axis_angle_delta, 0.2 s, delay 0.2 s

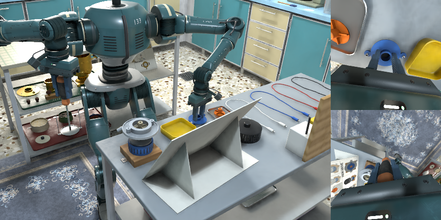R 471 -309 324, 0 0 -100, -68 -73 0, 29. L 334 271 22, 0 -2 -100, 33 -94 1, 32. Base. Camera 1437 -393 822, -78 35 -51, 40 92 2

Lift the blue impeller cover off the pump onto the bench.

right position: 0.0 0.0 0.0; gripper: 0.0
left position: 0.0 0.0 0.0; gripper: 4.7
base: 0.0 0.0 0.0
